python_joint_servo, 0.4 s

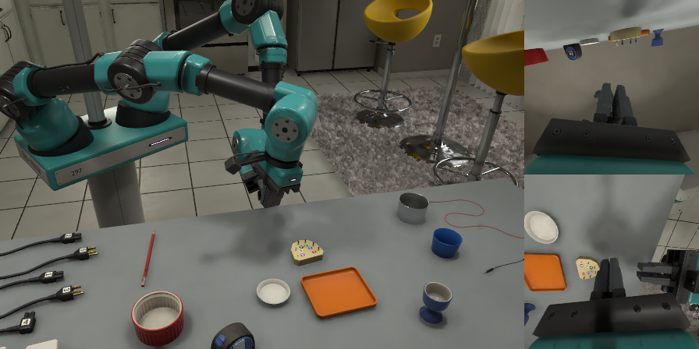R joints -23 76 33 -20 90 130, 787 13 928, -16 -10 -98, -97 23 13, 1. L joints 4 54 104 150 52 -27, 733 68 889, 88 -43 -18, 47 82 32, 8. Camera 1306 -515 1451, -61 59 -53, 69 72 1
right.servo_j([-0.397, 1.327, 0.570, -0.341, 1.578, 2.274])
right.gripper.move(0.001)
left.servo_j([0.061, 0.943, 1.821, 2.616, 0.912, -0.468])
left.gripper.move(0.008)

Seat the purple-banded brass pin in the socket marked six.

right.servo_j([-0.405, 1.375, 0.560, -0.550, 1.433, 1.803])
right.gripper.move(0.000)
left.servo_j([0.097, 0.877, 1.933, 2.590, 0.960, -0.475])
left.gripper.move(0.049)
